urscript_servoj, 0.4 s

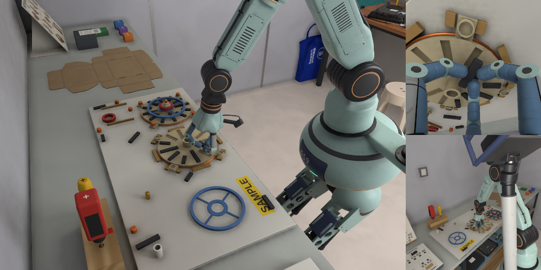R joints 10 18 123 -1 21 -44, 397 -82 48, 12 -6 -99, 81 58 6, 14, tips 0 -17 132, 11 8 131, -12 8 131. Torso joints 224. Base. Camera 644 650 678, -25 -76 -60, -95 32 0
servoj([0.1694, 0.3128, 2.1553, -0.0262, 0.3743, -0.7631])
rq_move(230)
set_thumb([0.000, -0.017, 0.132])
set_index([0.011, 0.008, 0.131])
set_middle([-0.012, 0.008, 0.131])
set_torso([0.224])
set_base([0.000, 0.000, 0.0000])

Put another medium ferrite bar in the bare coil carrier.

servoj([0.1660, 0.3476, 2.1453, -0.0247, 0.3660, -0.7606])
rq_move(237)
set_thumb([0.000, -0.015, 0.131])
set_index([0.010, 0.006, 0.130])
set_middle([-0.011, 0.006, 0.130])
